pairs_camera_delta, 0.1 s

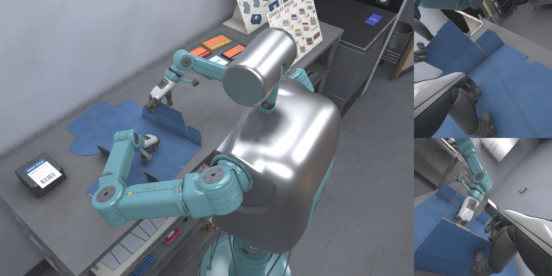R -188 -104 1341, -15 74 66, -77 33 -55, 30, tips 14 15 107, 16 77 108, 6 45 74. L -220 74 1351, -3 68 74, -39 67 -63, 27, tips 16 -18 106, 16 -75 107, 6 -44 74. Base. Camera 1040, 2 -68 -73

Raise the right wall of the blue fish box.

R: position x=-28 y=+33 z=-11 rotation rx=-3.0 ry=+2.6 rz=+7.1 grip=-3 thumb thumb_x=+1 thumb_y=+2 thumb_z=-1 index index_x=+0 index_y=+0 index_z=+0 middle middle_x=+0 middle_y=-2 middle_z=+0 | L: position x=+0 y=+14 z=+12 rotation rx=-0.9 ry=+0.3 rz=-0.4 grip=+9 thumb thumb_x=+0 thumb_y=+3 thumb_z=+1 index index_x=-3 index_y=-12 index_z=+5 middle middle_x=+0 middle_y=+0 middle_z=+0 | base forward=+0 left=+0 turn_left=+0.0
